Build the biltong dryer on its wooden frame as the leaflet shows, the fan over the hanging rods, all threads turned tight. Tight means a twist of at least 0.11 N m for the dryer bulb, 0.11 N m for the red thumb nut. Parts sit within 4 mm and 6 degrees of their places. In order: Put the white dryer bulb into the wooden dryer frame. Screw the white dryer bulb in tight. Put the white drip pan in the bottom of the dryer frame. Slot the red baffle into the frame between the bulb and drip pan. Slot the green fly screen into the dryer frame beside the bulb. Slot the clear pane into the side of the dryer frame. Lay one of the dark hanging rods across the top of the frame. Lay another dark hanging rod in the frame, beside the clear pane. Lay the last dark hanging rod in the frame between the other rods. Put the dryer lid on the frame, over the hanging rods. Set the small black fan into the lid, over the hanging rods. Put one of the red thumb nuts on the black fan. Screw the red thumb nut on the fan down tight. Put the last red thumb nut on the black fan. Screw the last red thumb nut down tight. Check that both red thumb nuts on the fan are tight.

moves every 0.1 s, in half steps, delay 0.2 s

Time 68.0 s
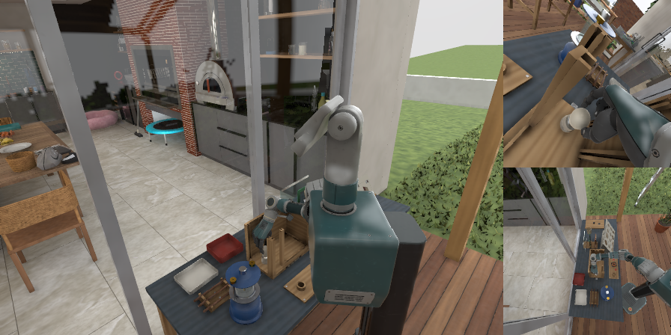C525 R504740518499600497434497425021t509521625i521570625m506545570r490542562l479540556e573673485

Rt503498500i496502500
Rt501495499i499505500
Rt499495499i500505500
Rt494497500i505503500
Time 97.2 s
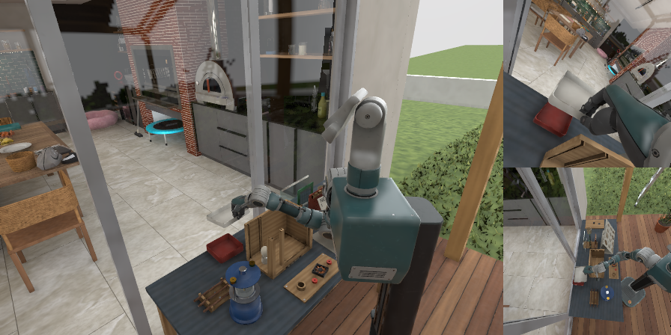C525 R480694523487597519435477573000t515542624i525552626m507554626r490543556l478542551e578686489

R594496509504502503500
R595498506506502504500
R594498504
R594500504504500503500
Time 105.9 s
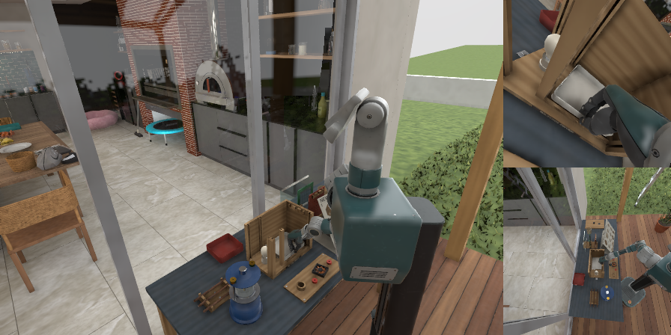C525 R543754529500600502429499570000t516538625i525553626m506552625r490543556l478542551e623672471

Rt500499500i500502500m500502500
Rt500498500i500503500m500503500
Rt500494499i499507499m500506500r500500503l500500502
Rt500495499r500498506l500499503
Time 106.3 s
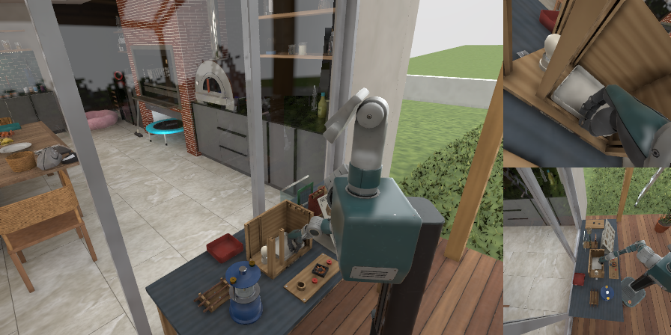C525 R543754529500600502429499570005t516536625i525556626m506555625r490543556l478542551e623672471

Rt499498500i499504500r500499503l500499503
Rm500502500r500498505l501498505
Rr500498504
Rl501499504
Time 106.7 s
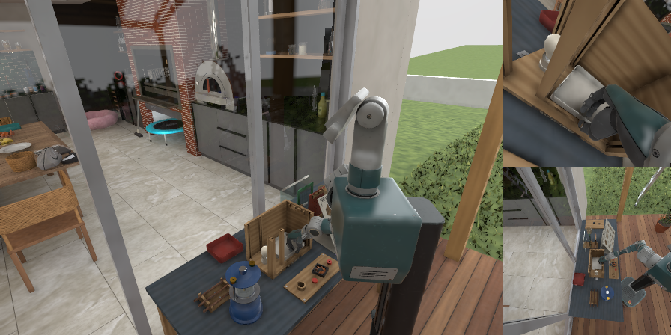C525 R543754529500600502429499570013t515533624i524561626m506560625r490541562l478540556e623672471

Rr500500502l500500502
Rm500500501r500500502
Rl500500501
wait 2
R498502496
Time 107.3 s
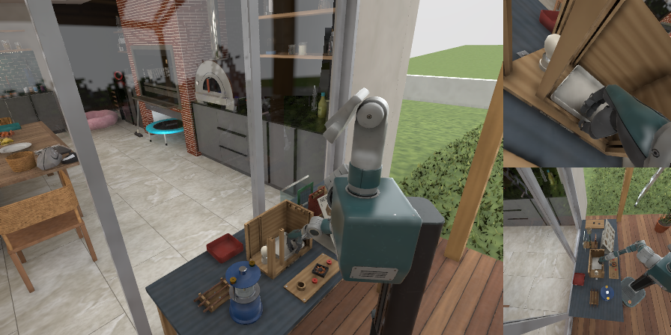C525 R543754529500600502429499570013t515533625i524561626m506561626r490540566l478539560e623672471

hold
hold
hold
R502482499
R504466498
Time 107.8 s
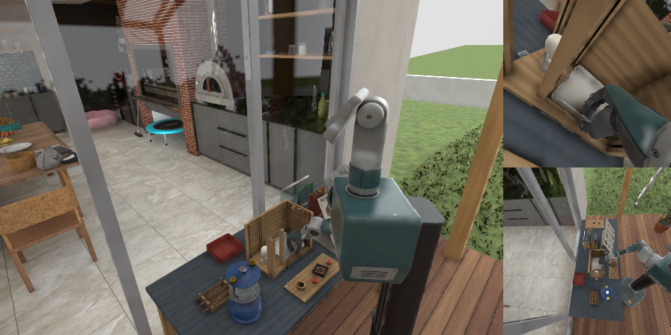C525 R543754529500600502429499570013t515533625i524561626m506561626r490540566l478539560e623672471

R504452498
R501444497
R499430498
R498418496
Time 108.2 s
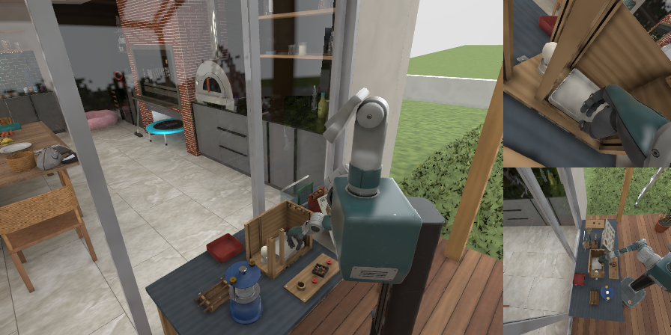C525 R544745529500600502429499570013t515533625i524561626m506561626r490540566l478539560e627668471

R498406496
R498396496e521468510
R498392496e509492491
R498392496e497516477
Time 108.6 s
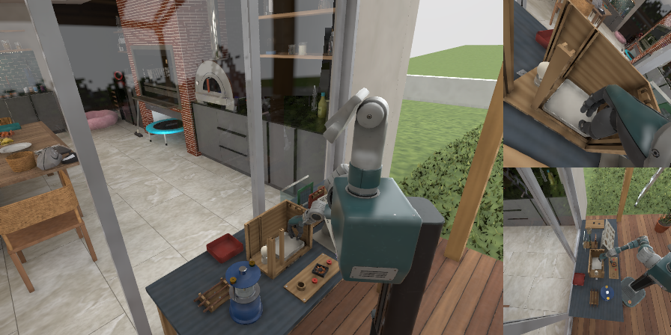C525 R544727529500600502429499571013t515533625i524561626m506561626r490540566l478539560e632661473

R498392496501500497500e486530476
R498392496e482526491
R499398498e479524504
R499410498e484512517
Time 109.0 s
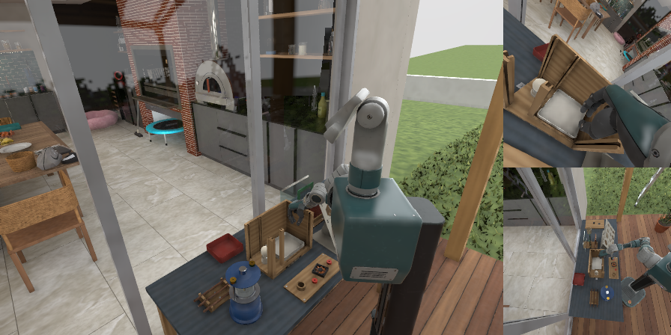C525 R543702529501600502429499570013t515533625i524561626m506561626r490540566l478539560e630665469

R499430498
R497448499
R496472497
hold
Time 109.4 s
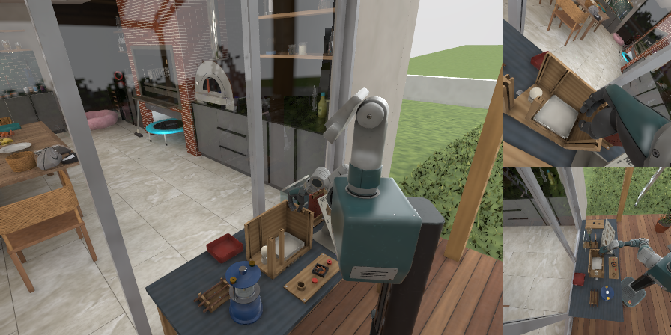C525 R543688529501600502429499570013t515533625i524561626m506561626r490540566l478539560e628666472

hold
R499500498
hold
B498497500
B494492500
B488486500
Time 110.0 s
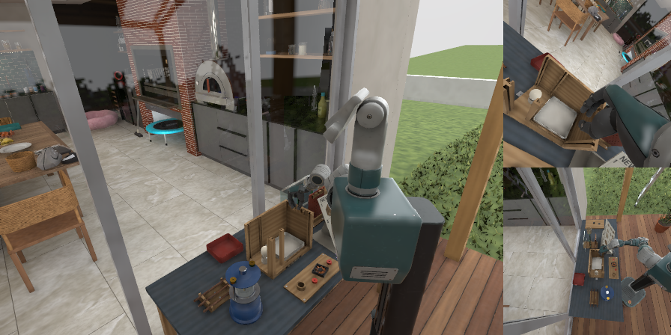C525 R543688529501600502429499571013t515533625i524561626m506561626r490540566l478539560e629665473

B483480500
B478474500
B474469500
B470465500
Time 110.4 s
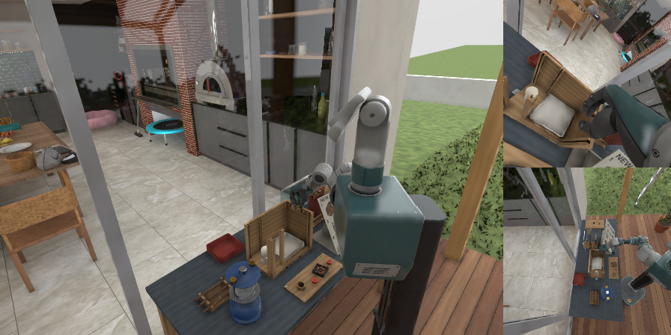C525 R549688534501600502429499570013t515533625i524561626m506561626r490540566l478539560e635665480

B467461500
B464457501
B462453501
B460450501
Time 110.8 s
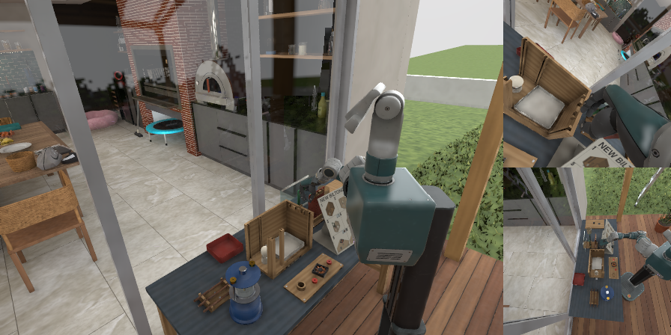C525 R563688548501600502429499570013t515533625i524561626m506561626r490540566l478539560e650665494

B458449500
B456448500
B455447500
B456447500
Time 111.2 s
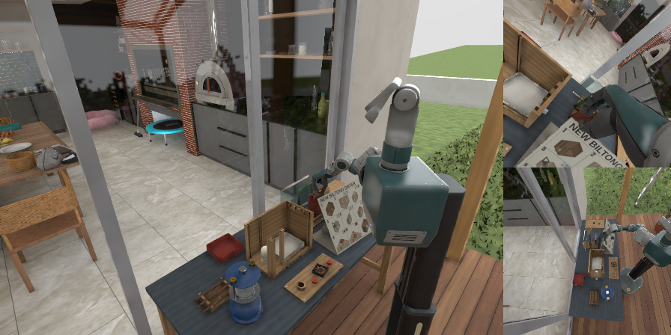C525 R582688566501600502429499570013t515533625i524561626m506561626r490540566l478539560e670665512

B457448501
B458449501
B459451501
B461454500
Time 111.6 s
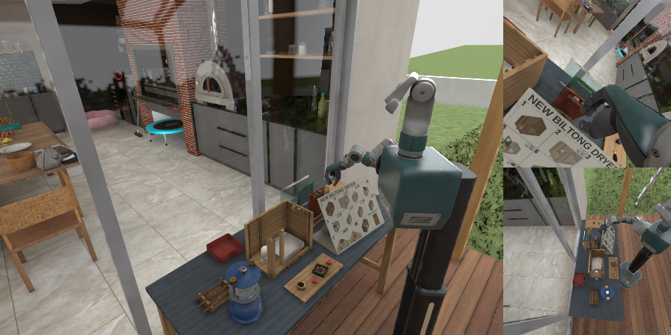C525 R602688585501600502429499570013t515533625i524561626m506561626r490540566l478539560e690665531

B464457500
B468461500
B472465500
B475470500
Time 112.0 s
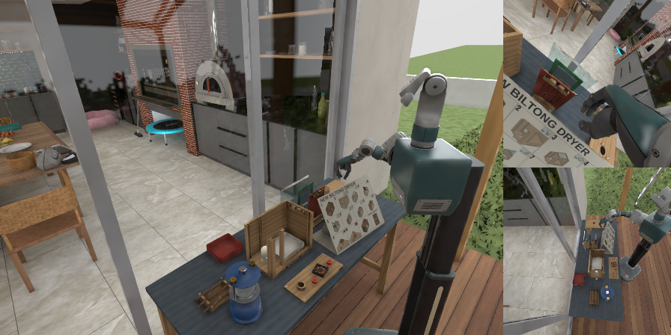C525 R622688603501600502429499570013t515533625i524561626m506561626r490540566l478539560e707665548

B479475501
B484481501
B489487500
B494492499
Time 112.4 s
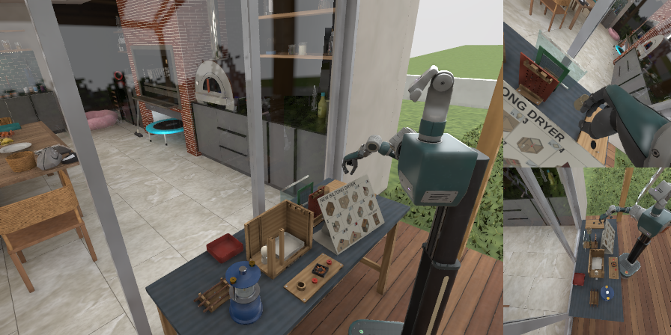C525 R631688612501600502429499570013t515533625i524561626m506561626r490540566l478539560e717665557

hold
hold
hold
hold
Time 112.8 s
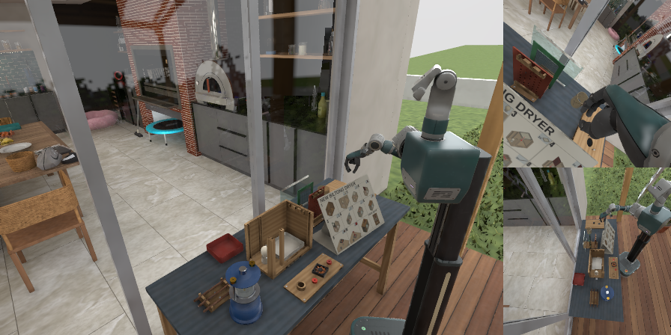C525 R633688615501600502429499570013t515533625i524561626m506561626r490540566l478539560e719665559

hold
R483500497500502500500t500498500i500501500m500502500
R463500494497504499500t500493500i500507500m500507500
R438508489t500488500i500511500m500511500
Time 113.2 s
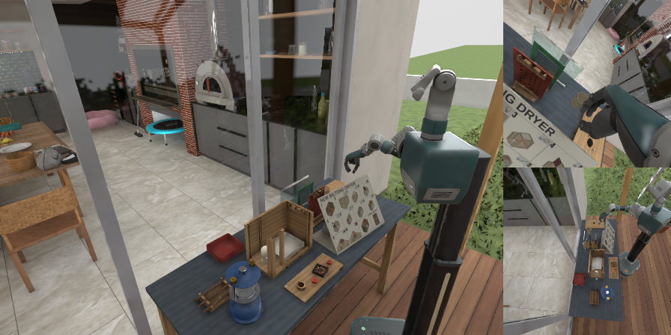C525 R633688614501600502429499571013t515533625i524561626m506561626r490540566l478539560e718666560

R422518488
R409526483500502500500t500494500
R402528480
R401528472498502501500
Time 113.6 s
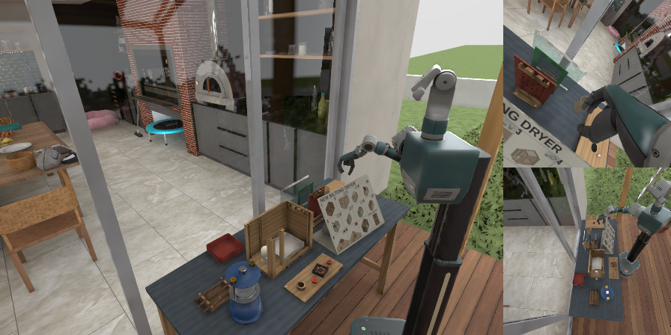C525 R618692612502600501430501572035t515522625i524572626m506571626r490540566l478539560e708670569

R402528466
R405524458500502500500
R409522452500502500500
R417518450498502501500
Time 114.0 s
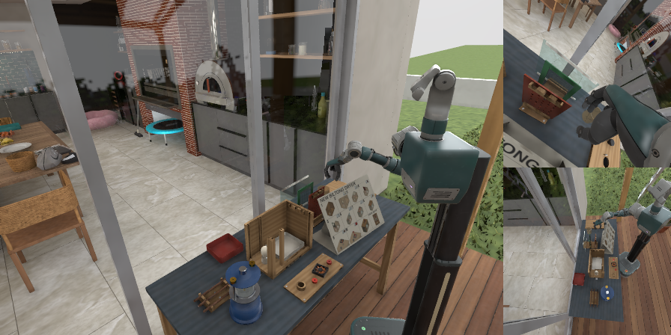C525 R601697607502600500431501572036t515521625i524572626m506572626r490540566l478539560e692676578

R425518453498502501500
R440516461498502501500
R456516471498502501500
R478508484498502501500
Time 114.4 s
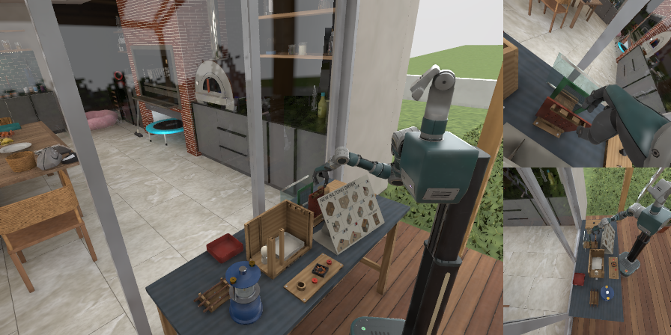C525 R584701598502600500432502573036t515521625i524572626m506572626r490540566l478539560e676680580

R495502494
hold
hold
hold
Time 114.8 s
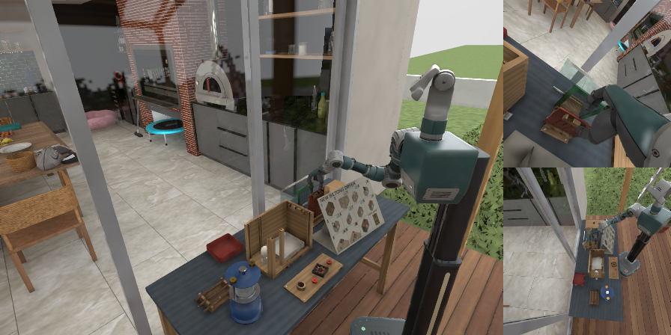C525 R579703595502600499433502574036t515521625i524572626m506572626r490540566l478539560e673682579

hold
hold
hold
R503498496
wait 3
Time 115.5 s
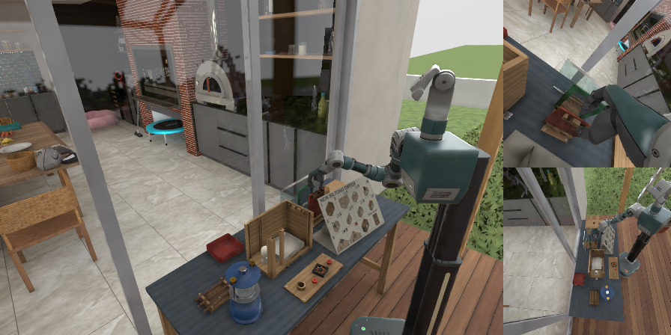C525 R579703595502600499433502574036t515521625i524572626m506572626r490540566l478539560e673682579

R503514496
R504530496502498499500
R504538496
R503534496
R501532497e512500496
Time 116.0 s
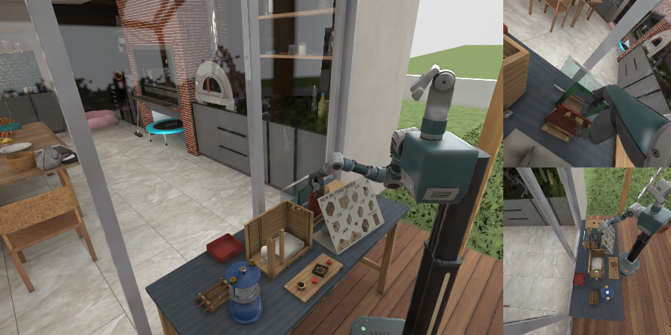C525 R580708595502600499432502573036t515521625i524572626m506572626r490540566l478539560e675682578

R501528497
R502516499
hold
hold
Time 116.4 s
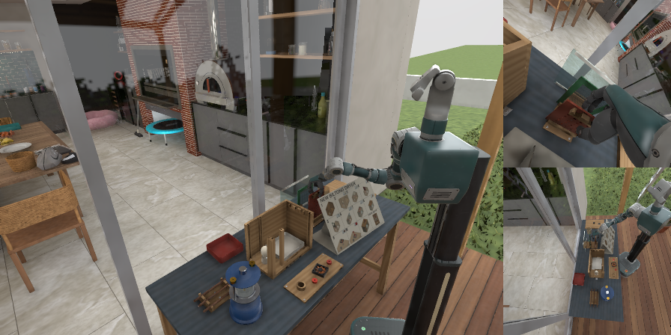C525 R580713595502600499432502574036t515521625i524572626m506572626r490540566l478539560e677683577

Rt500504500i500496500m500496500
Rt500506500i500494500m500494500
Rt500506500i500493500m500494500
Rt500506500i500493500m500494500
Rt500505500i500493500m500494500
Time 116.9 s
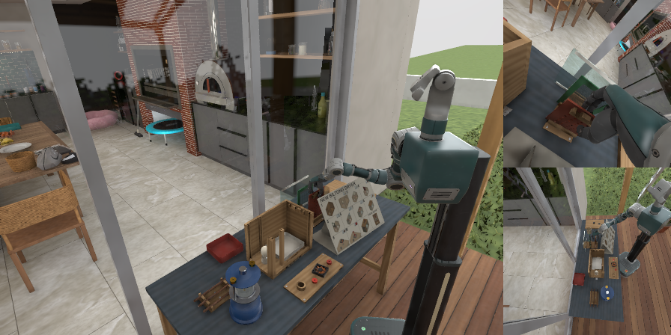C525 R580713595502600499432502574027t515525625i524568626m506567626r490540566l478539560e677683576

Rt500505500i500493500m500494500
Rt500505500i500493500m500494500
Rt500505500i500493500m500494500
Rt500501499i500498499m500494499
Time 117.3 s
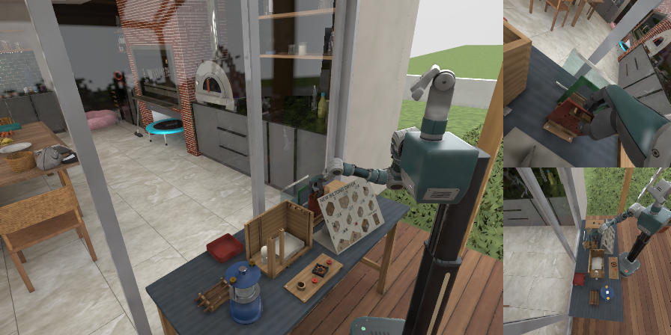C525 R580713595502600499432502574014t515531625i524559626m506560626r490540566l478539560e677683576

R501500497t501508498i499495498m500497498r500500499
Rt502517494i498492496m500495496r500500497l500500497
Rt502523492i498489496m499492495l501500497
Rt502521492r500500497
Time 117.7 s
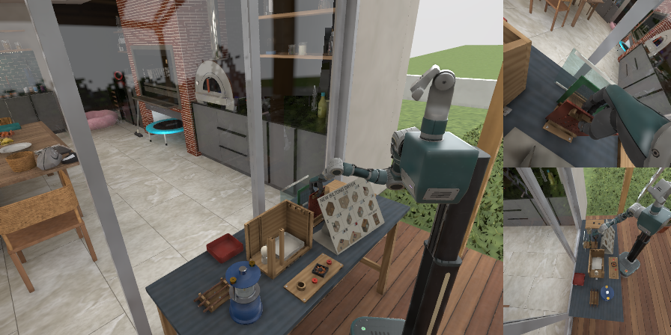C525 R580713595502600499432502574010t515532625i524557626m506557625r490540565l478539559e677683576

Rm499491496r500500497l501501498
Rt502520493i497488496l501500498
Rr500500497l500500498
Rr500500497l500500498
R501496497
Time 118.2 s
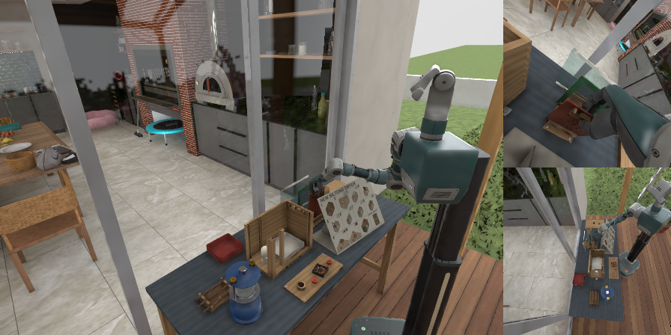C525 R580713595502600499432502574009t515533624i524557626m506557625r490540561l479540555e677683576

R501482497r500501497l500501498
R501466497
R501458497
R503460496r500501499l500501499
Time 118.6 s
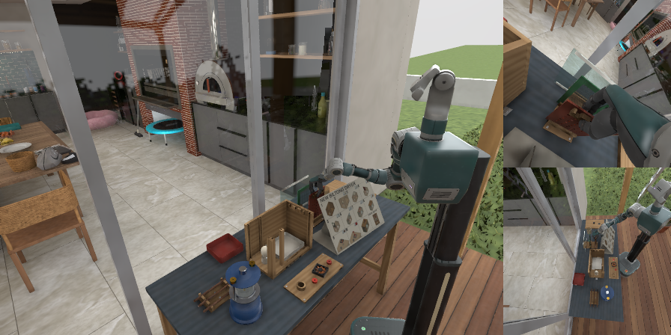C525 R580711595502600499432502574009t515533624i524557626m506557625r490540558l479540553e676682577

R503474496
hold
R502498499r499501499l500500499
hold
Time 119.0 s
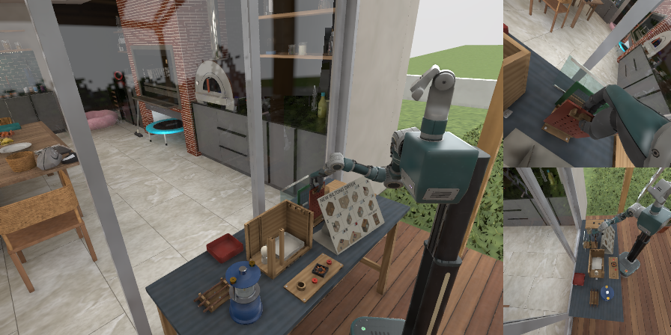C525 R580705595502600499432502574009t515533624i524557626m506557625r490541557l478542552e675682579

hold
hold
R501496497500498500500
R501492497
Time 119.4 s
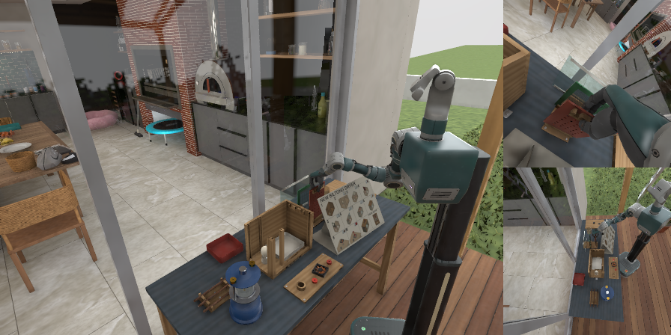C525 R580705595502600499432502574009t514533624i524557626m506557625r490542556l478541551e675682579

R501484497500496500500
R500474496500494500500
R499462494500492500500
R499452494500488500500
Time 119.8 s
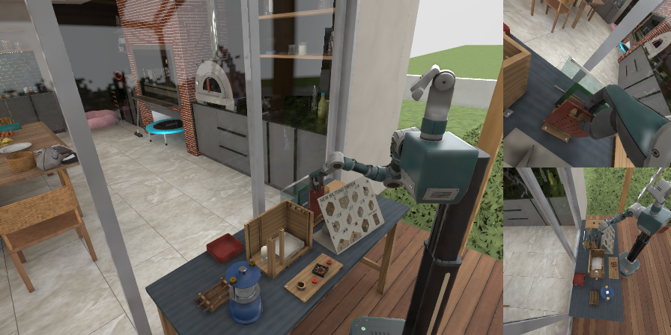C525 R580703595502600499431502572009t514533624i524557626m506557625r490542556l478541551e674681580

R497438490500484500500
R495428487500482500500
R493418481498478501500
R491412478498474501500
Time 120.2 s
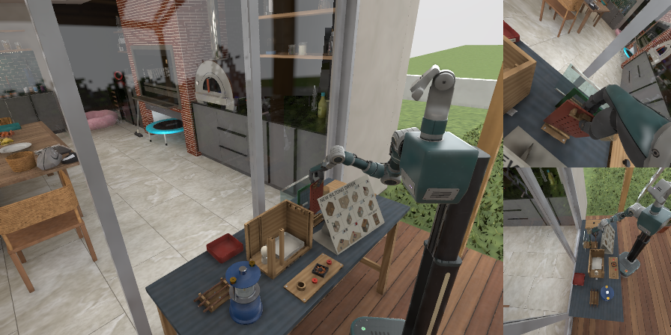C525 R579693594502600499424503565009t514533624i524557626m506557625r490542556l478541551e671678585

R486406471498470501500
R482408464498468501500e451460545
R476414456498466501500e447454545
R472420449498466501500e453436553
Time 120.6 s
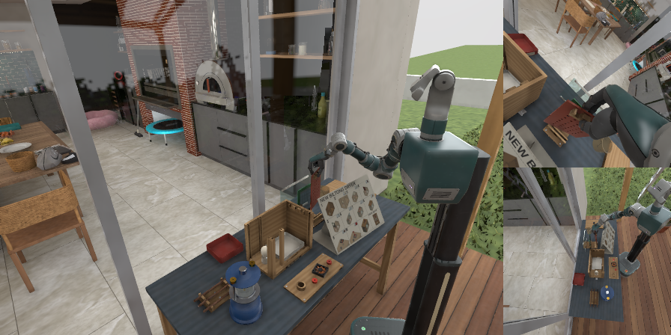C525 R575673588502600498412503547009t514533624i524557626m506557625r490542556l478541551e662671594

R468430440498464501500e449432550
R462438434498464501500e450426548
R456452426496464502500e440446528
R451460422496464502500e427470506
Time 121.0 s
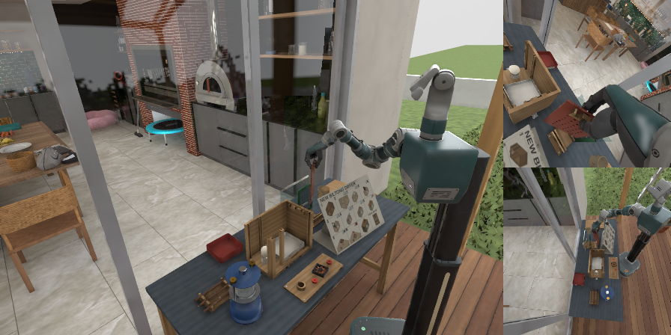C525 R570660579502600498404502527009t514533624i524557626m506557625r490542556l478541551e651657604

R446472415496464500500e411496484
R441478415496464502500e409506470
R439484414496464502500
R437490415496464502500
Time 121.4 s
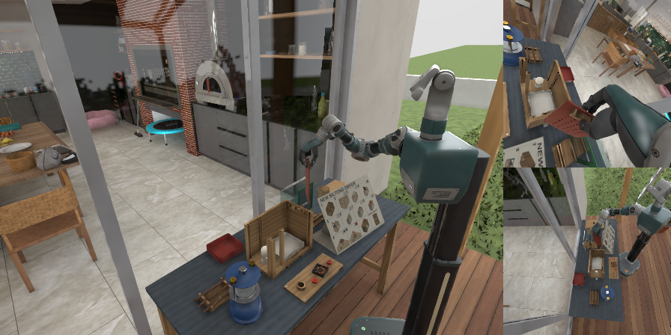C525 R557652561503600496400503498009t514533624i524557626m506557625r490542556l478541551e633654602

R433494417496464502500
R431498421496464502500
R427500427498464501500
R425504432498466501500
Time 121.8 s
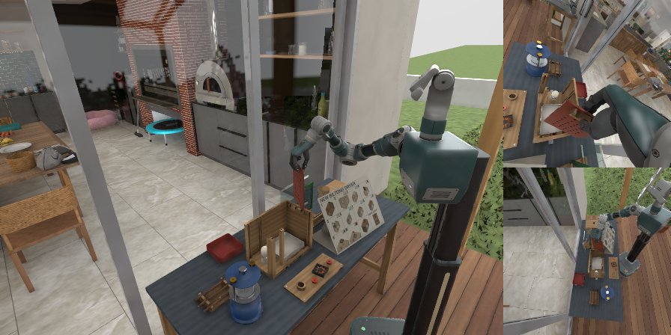C525 R545651547503600494403502476009t514533624i524557626m506557625r490542556l478541551e615655593

R426504439498466501500
R429506444496468502500
R436506454496472502500
R443508462498476501500t504520493i497488495m500491496r500501500
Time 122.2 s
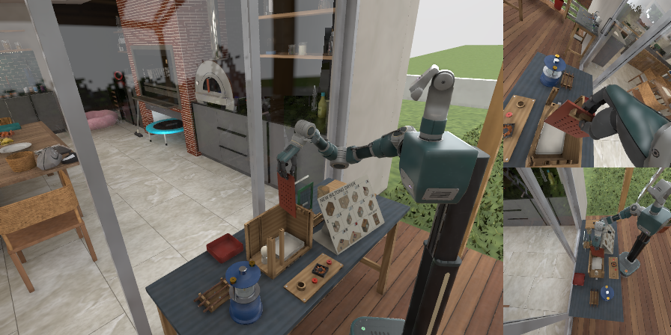C525 R530652534505600494412502452009t514533624i524557626m506557625r490542556l478541551e602653582

R454506472498480501500
R463506476499484503500
R474504484499488503500
R482504487500492500500
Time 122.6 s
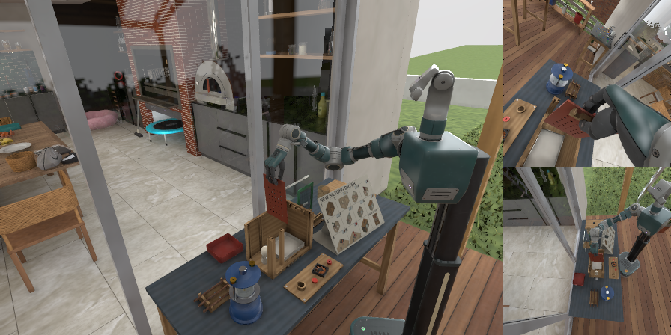C525 R518654526506600493421501439009t515533624i523557626m506557625r490543556l478541551e594650575

R489500492500496500500
R495500494
hold
hold
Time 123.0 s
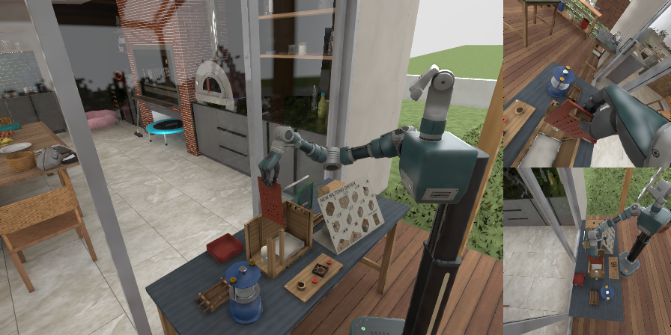C525 R514655525506600493425500434009t515533624i523557626m506557625r490543556l478541551e592649573

hold
R503498496501498502500
hold
R501498497503498501500
